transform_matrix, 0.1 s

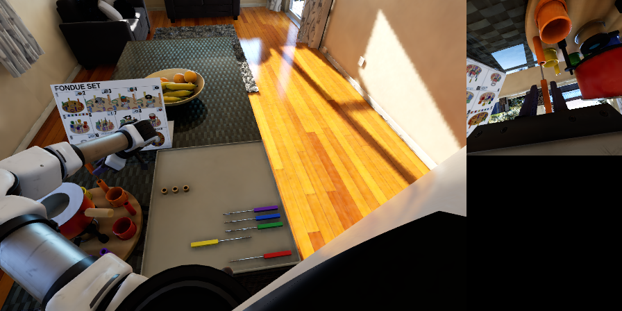R 826 132 886, 29 76 -58, -92 39 4, 25. Base. Camera 238 -39 1440, 57 -33 -76, -50 -87 0
matrix: -0.255 -0.921 0.295 0.826 -0.524 0.388 0.758 0.132 -0.813 0.039 -0.581 0.886; gripper: 0.025
base: 0.000 0.000 0.000

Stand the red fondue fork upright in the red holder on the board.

matrix: -0.321 -0.881 0.347 0.809 -0.530 0.470 0.706 0.110 -0.785 0.043 -0.618 0.891
